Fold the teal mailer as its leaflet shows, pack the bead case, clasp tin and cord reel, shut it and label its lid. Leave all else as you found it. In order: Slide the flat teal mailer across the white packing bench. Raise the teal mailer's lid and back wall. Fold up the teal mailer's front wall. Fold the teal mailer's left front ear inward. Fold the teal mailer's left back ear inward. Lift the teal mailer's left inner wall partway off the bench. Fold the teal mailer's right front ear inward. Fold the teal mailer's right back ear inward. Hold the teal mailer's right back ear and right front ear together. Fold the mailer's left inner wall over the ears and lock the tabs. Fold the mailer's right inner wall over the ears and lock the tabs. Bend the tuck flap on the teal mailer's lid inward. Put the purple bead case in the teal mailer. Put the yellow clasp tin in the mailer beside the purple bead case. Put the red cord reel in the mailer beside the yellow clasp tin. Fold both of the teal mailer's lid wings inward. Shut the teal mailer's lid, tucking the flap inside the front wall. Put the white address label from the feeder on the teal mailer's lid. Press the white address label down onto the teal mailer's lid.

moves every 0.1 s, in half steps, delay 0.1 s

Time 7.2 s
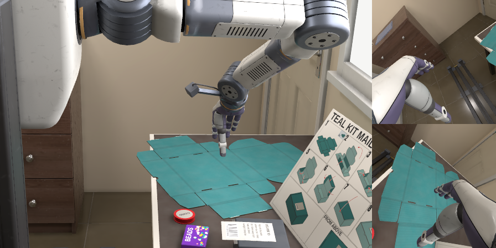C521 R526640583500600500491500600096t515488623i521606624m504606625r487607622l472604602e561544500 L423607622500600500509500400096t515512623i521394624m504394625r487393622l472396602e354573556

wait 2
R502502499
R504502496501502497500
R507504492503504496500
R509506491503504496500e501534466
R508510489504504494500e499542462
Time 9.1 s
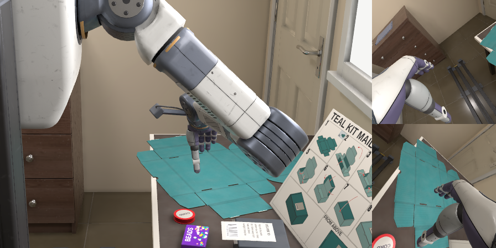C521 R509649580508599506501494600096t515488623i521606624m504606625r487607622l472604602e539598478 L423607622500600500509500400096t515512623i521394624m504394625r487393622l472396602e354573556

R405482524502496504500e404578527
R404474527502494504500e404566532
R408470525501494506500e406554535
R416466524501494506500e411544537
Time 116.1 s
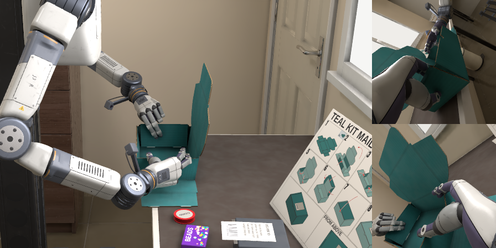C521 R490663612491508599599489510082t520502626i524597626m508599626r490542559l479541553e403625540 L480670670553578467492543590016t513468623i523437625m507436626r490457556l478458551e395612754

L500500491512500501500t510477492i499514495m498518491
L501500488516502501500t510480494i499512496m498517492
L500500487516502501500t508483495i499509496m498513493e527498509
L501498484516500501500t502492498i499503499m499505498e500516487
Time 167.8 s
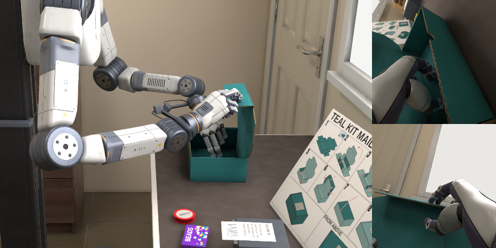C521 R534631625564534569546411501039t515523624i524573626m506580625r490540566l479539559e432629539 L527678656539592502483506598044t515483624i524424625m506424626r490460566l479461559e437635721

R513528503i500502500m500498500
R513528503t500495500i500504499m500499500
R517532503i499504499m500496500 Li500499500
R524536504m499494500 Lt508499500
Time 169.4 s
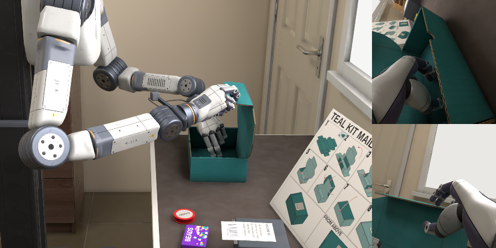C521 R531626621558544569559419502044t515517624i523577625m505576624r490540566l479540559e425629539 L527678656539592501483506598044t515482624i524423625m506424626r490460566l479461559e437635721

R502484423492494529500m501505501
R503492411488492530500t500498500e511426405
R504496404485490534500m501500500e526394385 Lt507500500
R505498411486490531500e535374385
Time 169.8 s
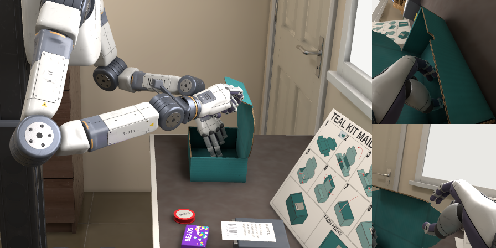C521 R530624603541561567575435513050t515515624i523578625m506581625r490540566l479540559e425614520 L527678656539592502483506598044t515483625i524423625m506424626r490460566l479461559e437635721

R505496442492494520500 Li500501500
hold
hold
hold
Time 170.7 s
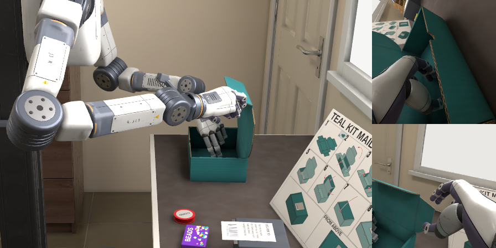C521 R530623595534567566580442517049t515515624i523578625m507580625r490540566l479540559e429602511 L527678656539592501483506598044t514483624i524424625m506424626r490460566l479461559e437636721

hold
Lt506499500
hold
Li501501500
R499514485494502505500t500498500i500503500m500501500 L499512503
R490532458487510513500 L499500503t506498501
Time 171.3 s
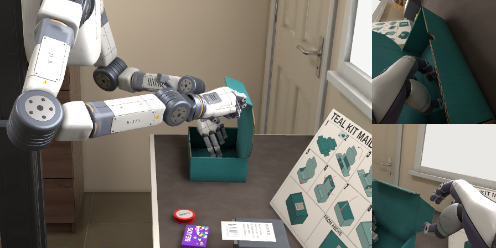C521 R530624595534567566580443517049t515515624i523579625m507580625r490540566l479540559e429602511 L527678656539592501483506598044t515483624i524424625m506424626r490460566l479461559e437636721

R484544436480516519500t500496500i500504500m500503500 L497486504
R478548428478518520500 L496468504498500501500
R478546428478516520500t500496500i500503500m500504500 L491446509499502498500t499500500i499500500
R481548429478516520500 L488430512500504496500t496501500
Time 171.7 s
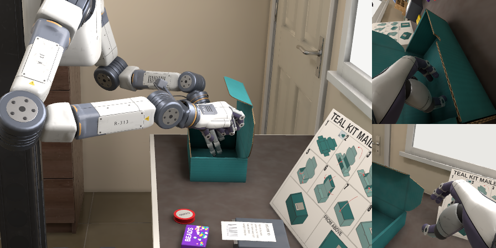C521 R526634580530581551589457515058t515511624i523583625m507583625r490540566l479540559e418603512 L526672657539592500483506598042t520481625i524424625m506424626r490460566l479461559e437635723

R483550430477516520500t500497500i500503500m500503500 L485422519500504496500t495501500
R482550431477516520500 L482420527498502496500
R481548429477518520500t500497500i500503500m500503500 L476428541491502500500
R481548429478518520500 L467440559483500506500e466480553
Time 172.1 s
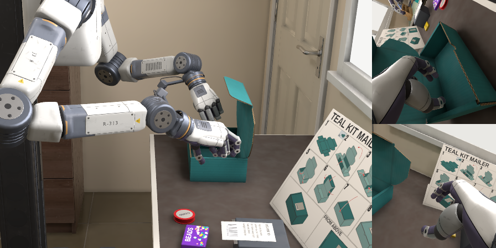C521 R523643567524590536595471510063t515508624i523586625m507586625r490540566l479540559e413602513 L523657661541591499485508599043t515482625i524424625m506424626r490460566l479461559e437633729

R482548431478516520500t501496500i500503500m500504500 L458456574477496511500
R481550429477516520500 L454466587471494514500
R481550429476516519500t500496500i500504500m500503500 L453474595468494516500
R481550429477518520500 L452478597466494517500e422460559
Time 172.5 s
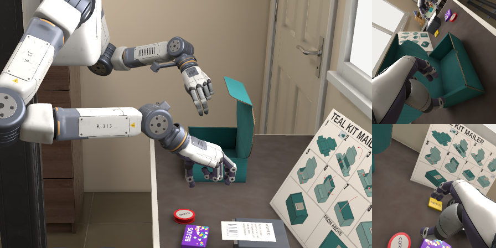C521 R518654551514597519599485502070t515504624i523589625m507590625r490540566l479540559e410602514 L514648676535592484482524595043t515482625i523424625m506424626r490460566l479461559e427627741

R481552429477518520500t500497500i500504500m500503500 L452478597466492517500e423462542
R483550430478516520500 L452478593468492516500e426466532
R489540445483512515500t500498500 L452478593468494516500e434470524
R495520471490506507500 L450480594467494519500
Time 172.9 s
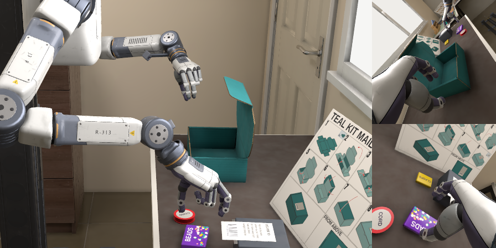C521 R514665535501600502600499491077t515501624i524593625m507593625r490540566l479540559e410604515 L502643697525589461473545585043t515482625i523424625m506424626r490460566l479461559e407618752

L461484575474494515500
R498500501498500501500 L480492541
L495500509496500502500
hold
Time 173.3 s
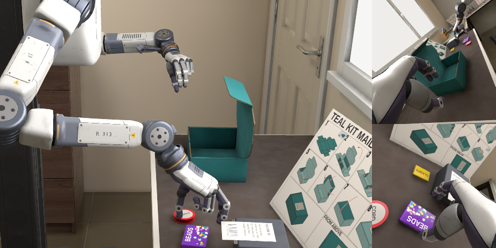C521 R513665534500600500599500490078t515500624i524593625m507593625r490540566l479540559e410604515 L496640707521585451467553578043t515482625i523424625m506424626r490460566l479461559e401615753

hold
hold
hold
R499498503 L499502503
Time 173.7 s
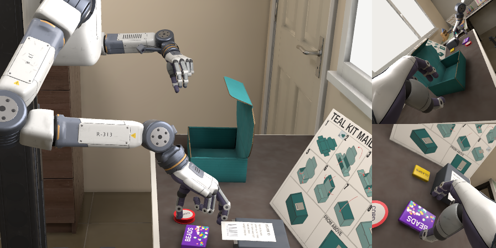C521 R514665534500600500600500490078t515500624i524593625m507593625r490540566l479540559e410604515 L497640707520585451468553578043t515482625i523424625m506424626r490460566l479461559e402616753

R498498501 L499504503
R498498501 L499504503
hold
hold
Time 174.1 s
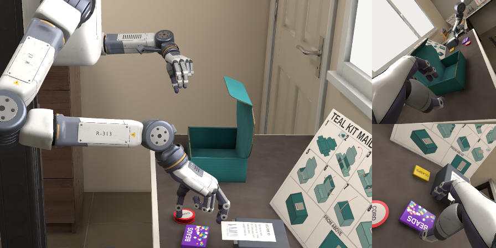C521 R513665534500600500600500490078t515500624i524593625m507593625r490540566l479540559e410604515 L496641707520585451468553578043t515482625i523424625m506424626r490460566l479461559e401616753

R496524504t500501500i500499500
R493546508i500498500m500499500
R493556508t500506501i500496501m500497500r500500499
R496548506t500505500i500496500m500495500r500501500
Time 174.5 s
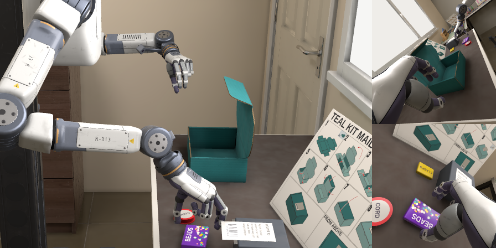C521 R512671536500600500600500490076t515501624i523592625m507593625r490540566l479540559e410606517 L496641707520585451468553578043t515482625i523424625m506424626r490460566l479461559e401616753

R497540504t500505500i500497500m500498500
R498530501t500501500m500498500
R500518500t500504500i500497500m500496500
R500506500t500499500i500499500m500499500
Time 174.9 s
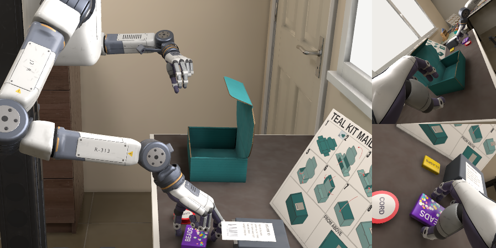C521 R512678536500600500600500490068t515506625i523588625m507589625r490541566l479540559e409610520 L496641707520585451468553578043t515482625i523424625m506424626r490460566l479461559e401616753

hold
Rt500504500i500494500m500494500
Rt500510500i500488500m500488500
Rt500510500i500488500m500488500
Rt500510500i500490500
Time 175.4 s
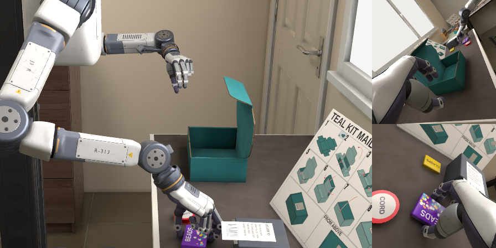C521 R512679536500600500600500490056t515511625i523581625m507581625r490541566l479540559e409610520 L496641707520585451468553578043t515482625i523424625m506424626r490460566l479461559e401616753

Rt500503500i500499500m500500499
Rt501511499i500498500m499497499r500500498l500500498
Rt502518498i499495499m499494498r500500497
Ri499492499r500500497l501500497
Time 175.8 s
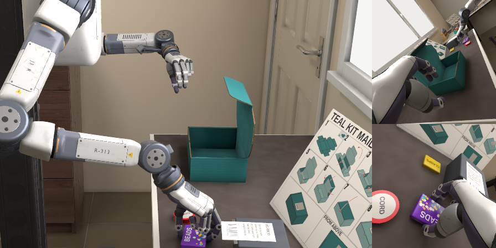C521 R512679536500600500600500490053t515511625i524579626m507579625r490541566l479540559e409610520 L496641707520585451468553578043t515482625i523424625m506424626r490460566l479461559e401616753

Rt501518497i499489498m500490498r500500497
Rr500500497l501501498
Rt501518497m500490498r500500497l500500498
Rr500500497l500500498
hold
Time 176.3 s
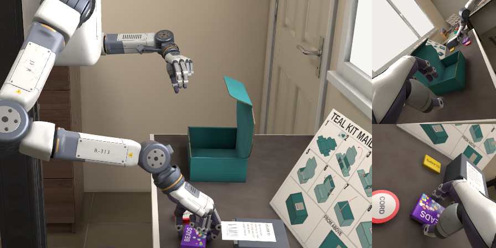C521 R512679536500600500600500490051t515512624i524578625m506578625r490540561l479540555e409610520 L496641707520585451468553578043t515482625i523424625m506424626r490460566l479461559e401616753

Rr500501497l500501498
hold
hold
Rr500501498l500501498
R502500499
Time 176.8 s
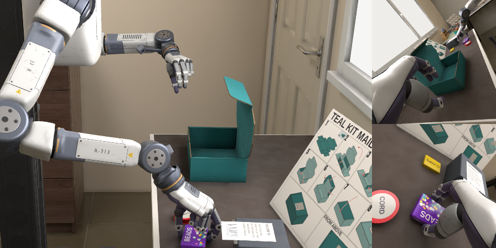C521 R512679536500600500600500490051t515512624i524578625m506578625r490541557l478541552e409610520 L496641707520585451468553578043t515482625i523424625m506424626r490460566l479461559e401616753

hold
Rr499501500
hold
hold
R498472501
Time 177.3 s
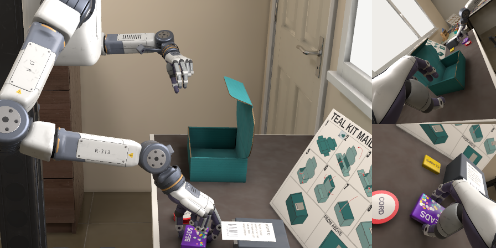C521 R512679536500600500600500490051t515512624i524578625m506578625r490542556l478542551e410610520 L496641707520585451468553578043t515482625i523424625m506424626r490460566l479461559e401616753

R500444504
R502432521
R502442546500498500500
R503454574500494500500
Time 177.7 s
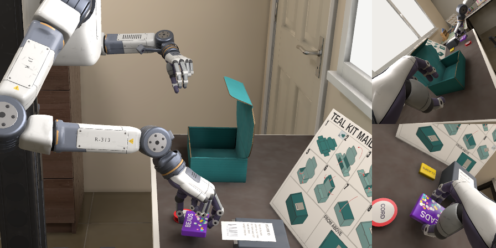C521 R512669539500600500600500490051t515512624i524578625m506578625r490543556l478542551e409608518 L496641707520585451468553578043t515482625i523424625m506424626r490460566l479461559e401616753

R505464596500492500500
R506470606500492500500
R506470611500492500500
R506470611501492502500
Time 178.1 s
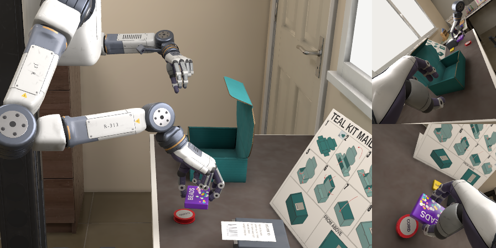C521 R513661558500600499600500495051t515512624i524578625m506578625r490543556l478542551e413613522 L496641707520585451468553578043t515482625i523424625m506424626r490460566l479461559e401616753

R505472609501492502500
R505472609502492499500
R507474610502492499500
R508478612500492500500
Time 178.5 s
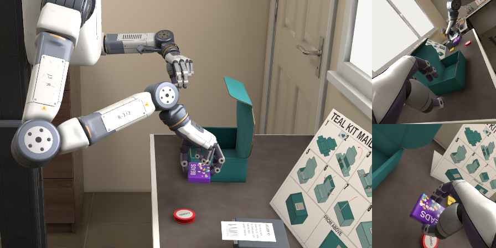C521 R514655581500600500600500501051t515512624i524578625m506578625r490543556l478542551e422623531 L496641707520585451468553578043t515482625i523424625m506424626r490460566l479461559e401616753

R512482610500494500500
R515490607501496502500
R519498607
R522504603
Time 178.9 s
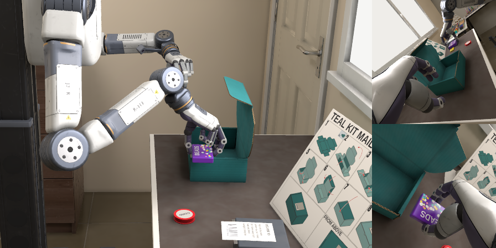C521 R516652603500600500600500504051t515512624i524578625m506578625r490543556l478542551e434633546 L496641707520585451468553578043t515482625i523424625m506424626r490460566l479461559e401616753

R522508599
R522510599
R522512590
R524528566e532502538
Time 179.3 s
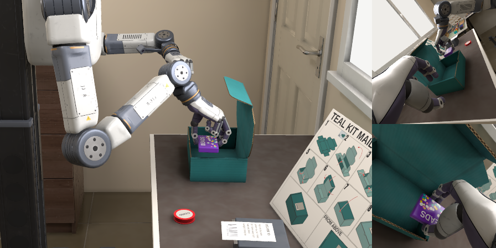C521 R521654623499600500600501505051t515512624i524578625m506578625r490543556l478542551e443638564 L496641707520585451468553578043t515482625i523424625m506424626r490460566l479461559e401616753

R527546536e523496506
R521560512e508498494
R514562506e494500496
R504562503
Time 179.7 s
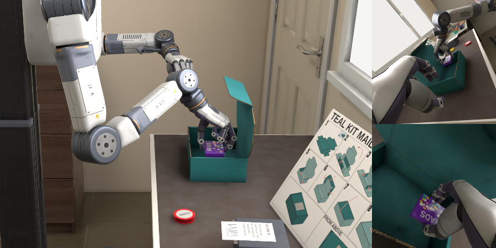C521 R525664631499600500600501505051t515512624i524578625m506578625r490543556l478542551e448638569 L497641707520585451468553578043t515482625i523424625m506424626r490460566l479461559e401616753

R501558502
R500550500
R500538500
R499526498
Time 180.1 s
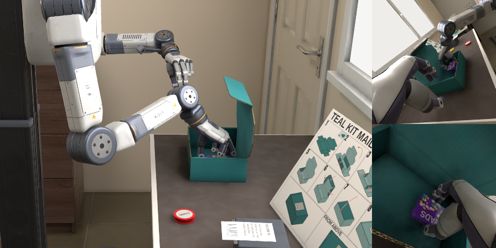C521 R526675631499600500600501505051t515512624i524578625m506578625r490543556l478542551e446639569 L496641707520585451468553578043t515482625i523424625m506424626r490460566l479461559e401616753

R500518500
R500510500
hold
hold
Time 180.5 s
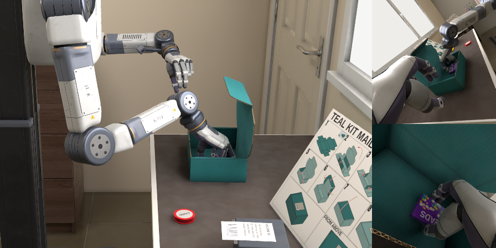C521 R526678631499600500600501505051t515512624i524578625m506578625r490543556l478542551e445639569 L496641707520585451468553578043t515482625i523424625m506424626r490460566l479461559e401616753

Rt500510499i500495499m500496499
Rt500499500i500499500m500499500
Rt500498500i500502500m500502500
Rt500496500i500504500m500504500
Rt500495500i500508500m500508500r500499502l500499501
Rt500496500r500499504l501498505
Rt500499500i500504500l500499504
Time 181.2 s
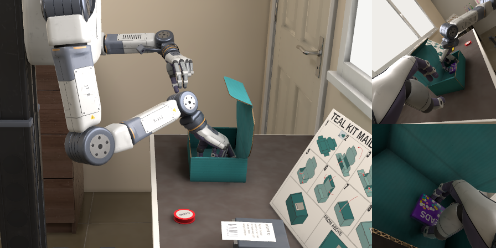C521 R526678631499600500600501505060t515507624i524583625m506582625r490542557l478542551e445639569 L496641707520585451468553578043t515482625i523424625m506424626r490460566l479461559e401616753

Rt500501500r500499506l501498504
R500484500l501499504
R502456499t500501500r500499505l501499504
R502432499r500500502
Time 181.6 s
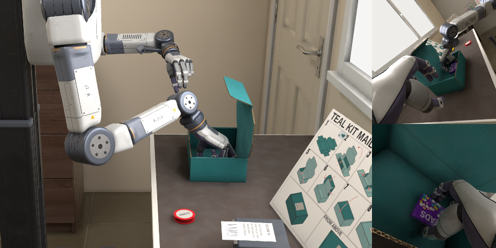C521 R526677631499600500600501505065t515506624i524586625m506586625r490541563l479539557e445639569 L496641707520585451468553578043t515482625i523424625m506424626r490460566l479461559e401616753

R500426500r500500502
R490426494e515496495
R478428482e508496485
R471440459
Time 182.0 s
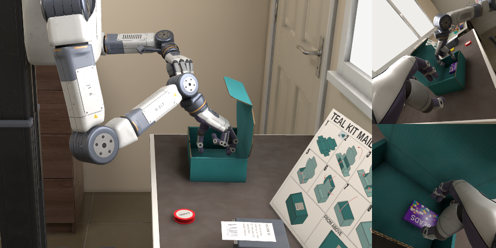C521 R525663631500600500600500505065t515507624i524586625m506586625r490540566l479539559e448638569 L496641707520585451468553578043t515482625i523424625m506424626r490460566l479461559e401616753

R470460430
R474478406
R474486397
R475490394
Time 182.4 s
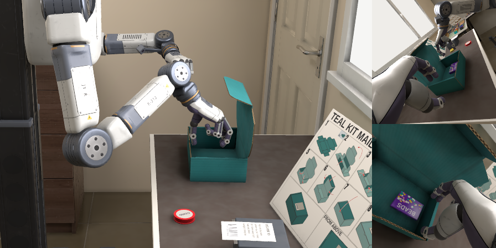C521 R519654618500600500600500505065t515507624i524586625m506586625r490540566l479539559e444637559 L496641707520585451468553578043t515482625i523424625m506424626r490460566l479461559e401616753

R476490392
R494494394500498500500e463456407
R527498402499496498500e489454419
R553502405500496500500
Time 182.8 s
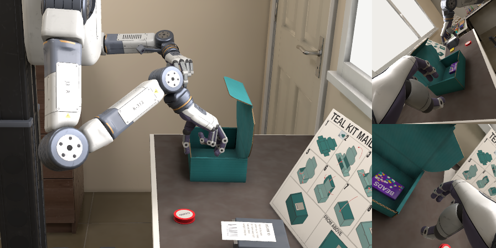C521 R515652596500600500600500505065t515507624i524586625m506586625r490540566l479539559e434630540 L496641707520585451468553578043t515482625i523424625m506424626r490460566l479461559e401616753

R565504406500496500500
R565504406500494500500
R560502406
R560502406500494500500
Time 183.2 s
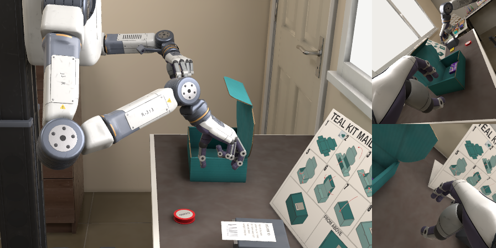C521 R529652574500600500600500510065t515507624i524586625m506586625r490540566l479539559e437619525 L496641707520585451468553578043t515482625i523424625m506424626r490460566l479461559e401616753

R560504406
R561508407499494498500
R560516408
R548536425499496498500i500501500m500501500
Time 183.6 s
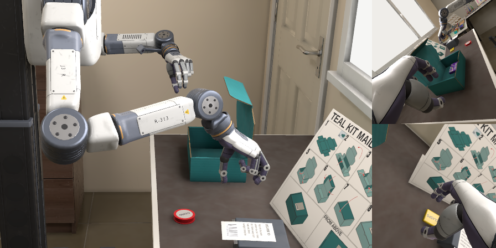C521 R540653557499600500599501513065t515507624i524586625m506586625r490540566l479539559e441614520 L496641707520585451468553578043t515482625i523424625m506424626r490460566l479461559e401616753

R527566455
R509568482
R503540496
hold
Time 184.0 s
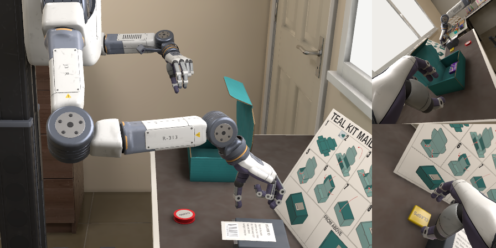C521 R547665546500600500599500515065t515507624i524587625m506587625r490540566l479539559e443614521 L496641707520585451468553578043t515482625i523424625m506424626r490460566l479461559e401616753

hold
hold
R499524503500502500500
R499548503t500501500i500499500
